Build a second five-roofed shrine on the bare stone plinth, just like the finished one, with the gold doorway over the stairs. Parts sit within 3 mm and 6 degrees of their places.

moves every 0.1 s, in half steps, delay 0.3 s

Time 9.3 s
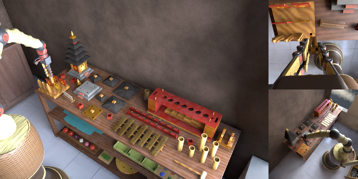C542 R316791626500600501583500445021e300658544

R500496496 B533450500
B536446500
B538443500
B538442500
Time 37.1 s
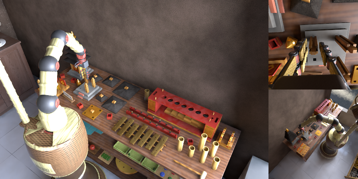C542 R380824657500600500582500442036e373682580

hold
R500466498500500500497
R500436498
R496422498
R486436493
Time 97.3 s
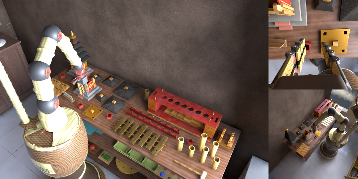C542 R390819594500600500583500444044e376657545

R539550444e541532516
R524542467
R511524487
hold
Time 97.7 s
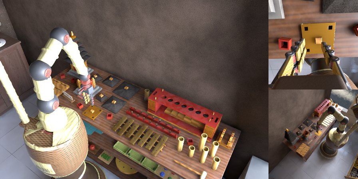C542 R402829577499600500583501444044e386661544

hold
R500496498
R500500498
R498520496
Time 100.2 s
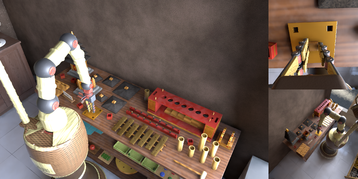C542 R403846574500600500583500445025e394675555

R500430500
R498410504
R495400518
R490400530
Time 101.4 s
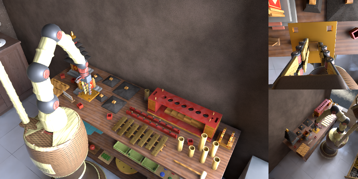C542 R398808592501600500583499444025e379651538

R473476597
R471480597502502502500
R471488597
R473498593
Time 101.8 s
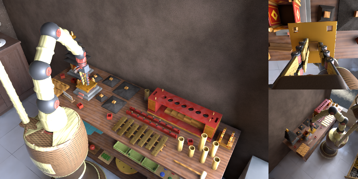C542 R392800612501600499583499444025e376652545

R478516577
R483530557
R492538530
R500534508
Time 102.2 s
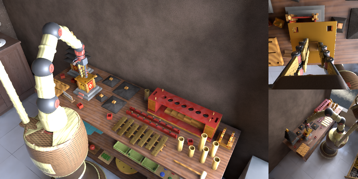C542 R386798633500600499582499443025e374658556

R500520496
hold
hold
hold
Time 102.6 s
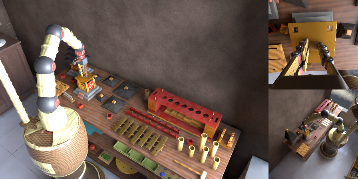C542 R383806641500600499582500443025e373665564

R502498498
R502500498
R502504498
R502506498
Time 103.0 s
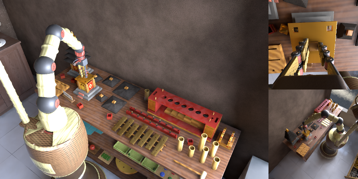C542 R383807641500600500582500443025e373666565

R502506498
R502506498
R502506498
R500506498
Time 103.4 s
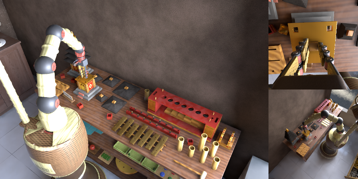C542 R383809642500600500582500443025e373666565

R500506498
R500506496
R502506496
R502506496
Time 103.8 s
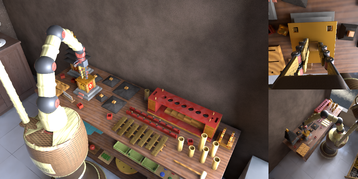C542 R384811642500600500582500443025e374668566

R500506498
hold
R500496496
hold
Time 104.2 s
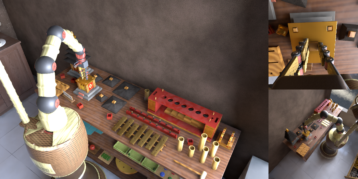C542 R384813642500600500582500443025e374669567

hold
hold
hold
R502496498
R502496498500500500515
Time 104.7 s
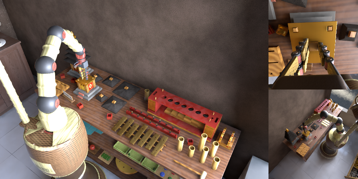C542 R383813642500600500582500443025e374669567

hold
hold
hold
hold
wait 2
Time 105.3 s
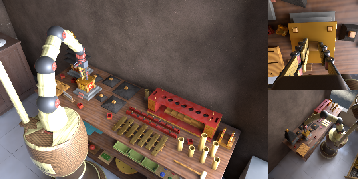C542 R384813642500600500582500443030e374669567

hold
R500476494500500500516
R499458488500502500500
R494456466
R489474439500504500500
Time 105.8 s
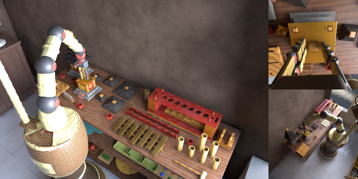C542 R384813642500600500582500443040e374669567

R486492417500506500500
R483504405500506500500
R481512399500508500500
R481516399500508500500
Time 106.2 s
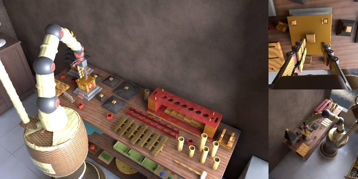C542 R382806635500600500581500442043e373662561

R483524401498508500500
R485534403498508500500
R485546411498508500500
R486558419500508500500
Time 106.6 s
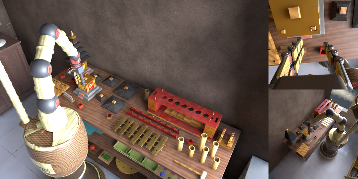C542 R378809615500600501578500437056e370656550

R489572437500506500500
R494576456500506502500
R497566474
R499548488500502500500
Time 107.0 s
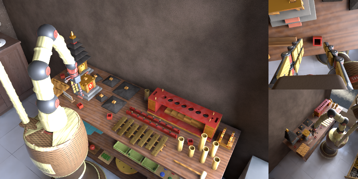C542 R375819597501600500574500433056e369657547

R500524494
R500504496
hold
hold
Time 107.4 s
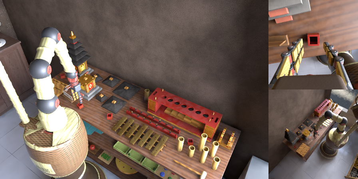C542 R374833591500600500572500431056e370665555

R502522500500504500500
R504548500500506500500
R504560498
R502552498
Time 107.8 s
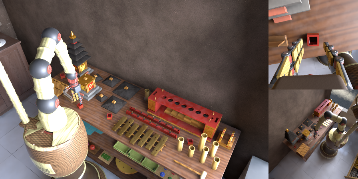C542 R374834590500600500572500431056e370666555

R500536498
R500522496
R500508498
hold
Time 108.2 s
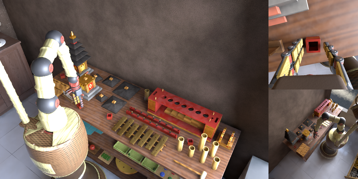C542 R375845591500600500570499429056e371675563

hold
hold
R502498498500500500474
hold
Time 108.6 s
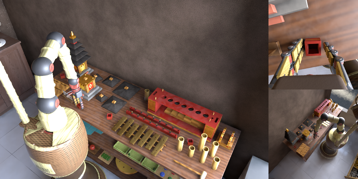C542 R374848591500600500570500429056e371678565

hold
R500496498
hold
hold
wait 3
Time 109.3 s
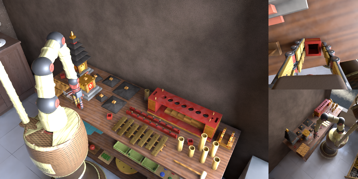C542 R374848591501600500570500429040e371678565

hold
R500486498
R500468498
R502442498
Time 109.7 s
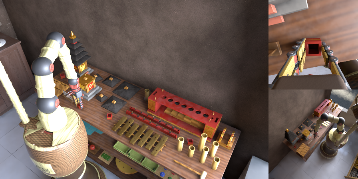C542 R374848591501600500570500429039e371678565

R502416500500498502500
R504400508500494502500
R505392520500494500500
R508396536498492500500
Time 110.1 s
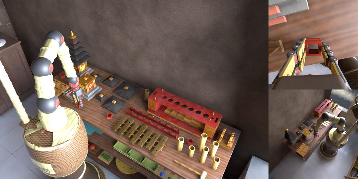C542 R374843591501600500570500429039e371673561

R509404551498492500500
R512416569498492500500
R516430581500492500500
R519444593500492500500
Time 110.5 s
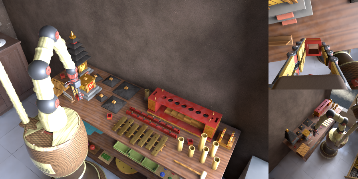C542 R375822595500600501573500432039e370658548

R519458597500492500500
R519466601500492500500
R519474603502492500500
R519484595502492500500
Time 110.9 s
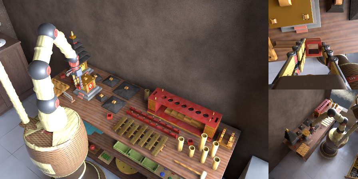C542 R378807611500600500577500437039e370655548

R518496583502494500500
R513510559
R506522530504498500500
R502522508
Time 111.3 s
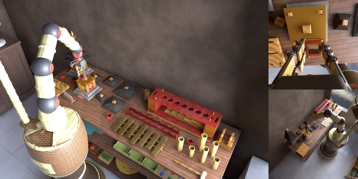C542 R382802633500600499581499441039e372660558

hold
hold
hold
hold
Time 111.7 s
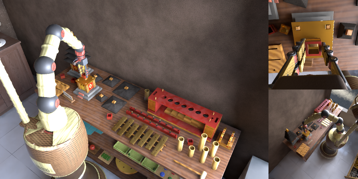C542 R383807642500600500582500443039e373665564

R502500498
R502502498
R502506496
R500508496
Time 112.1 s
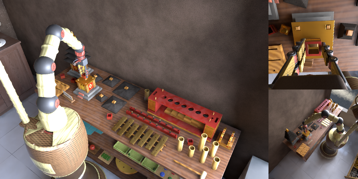C542 R383807642500600500582500443039e373666564

R500508496
R500508498
R502508498
R502508498
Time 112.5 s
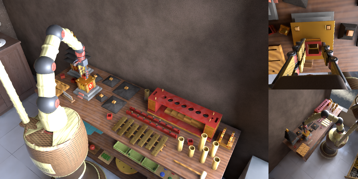C542 R383808642500600500582500443039e373666565

R502508498
R500508496
R500504496
R500496498
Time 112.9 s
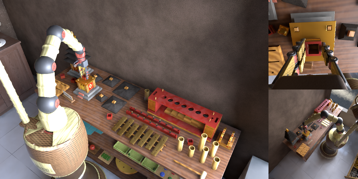C542 R383811642500600500582500443039e374668566

hold
hold
hold
hold
hold
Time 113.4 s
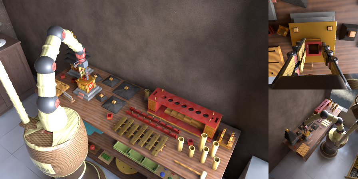C542 R383812642500600500582500443039e374668567

R500496496500500500515
hold
hold
hold
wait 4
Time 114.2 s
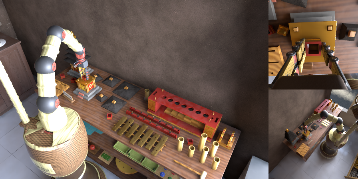C542 R383812642500600500582500443043e374668567

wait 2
R502470498
R504446498500500500497
R518442501
R538462502
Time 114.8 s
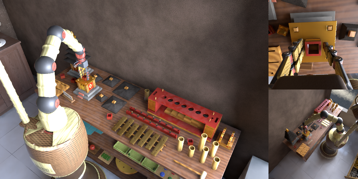C542 R383812642500600500582500443054e374668567

R565484513
R589502519
R599516519
R601518517
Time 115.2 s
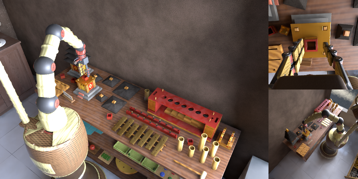C542 R387803642500600500582500443053e375664563

R601520513
R602522511500502498500
R602524507
R602526503
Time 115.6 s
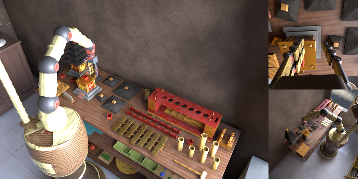C542 R406805647499600500582500443051e385670567

R604524497
R603524489
R601524483
R601524479
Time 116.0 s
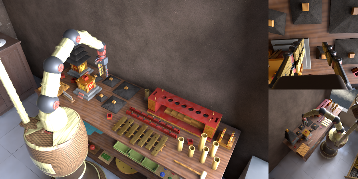C542 R427811649499600499581500442051e396678571

R601526479502502498500
R599528477
R591536475
R583540478
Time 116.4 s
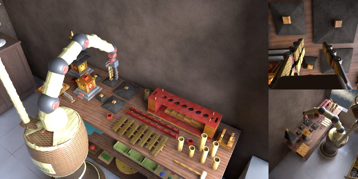C542 R449817647499600499581500442051e408686572

R559540485
R534534492
R510518495
hold
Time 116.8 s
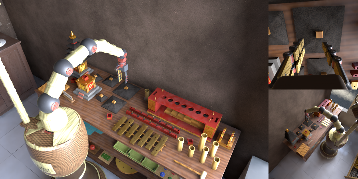C542 R469825642499600500581501441051e419695571

R496494498
hold
hold
hold
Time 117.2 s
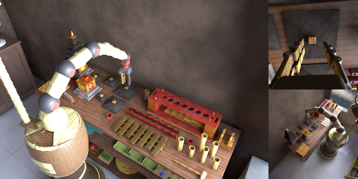C542 R474830641500600500581500441051e423699571

R496496502
hold
R496496500
hold
hold
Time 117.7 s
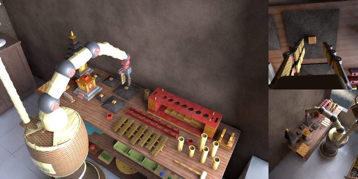C542 R473830641500600500581500441051e422699571

R498518500500500500493
R496540502
R496552502
R498544502500502498500
R498530498
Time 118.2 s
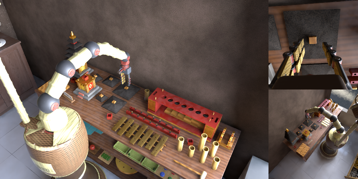C542 R473831642500600500581500441051e422700572

R498518498
hold
R498500498
hold
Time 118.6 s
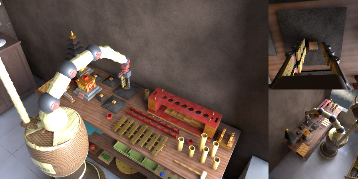C542 R473841642500600499580499440044e424707574

hold
R498496498500500500473
hold
hold
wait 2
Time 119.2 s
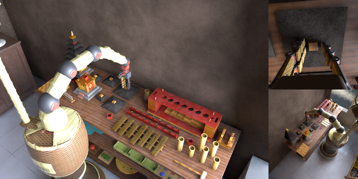C542 R473842642500600500580499440044e424708574

hold
hold
hold
hold
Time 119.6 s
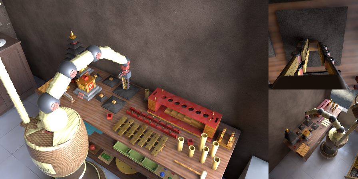C542 R473842642500600500580499440026e424708574

hold
R498486500
R498466500
R496434500
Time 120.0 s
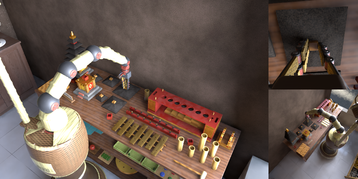C542 R473842642500600500580499440025e424708574

R492406498
R482390497
R466388498500498500500
R448396499
